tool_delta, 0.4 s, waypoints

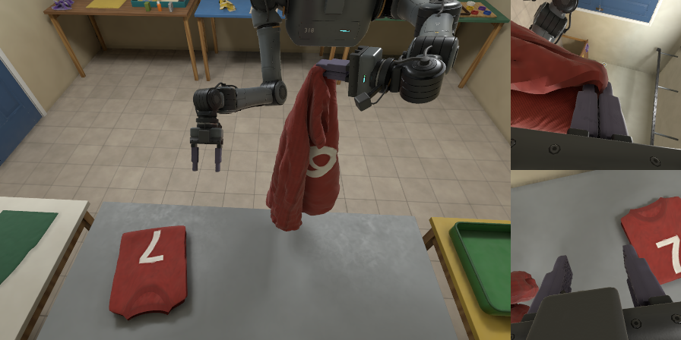R -156 670 577, -4 71 -70, -100 0 5, 60. L 156 349 607, -78 21 59, -17 -98 12, 6. Base. Camera 1937, 0 76 65, 100 0 0

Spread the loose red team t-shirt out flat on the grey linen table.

R501499499 L507499503500504500494 B500500500
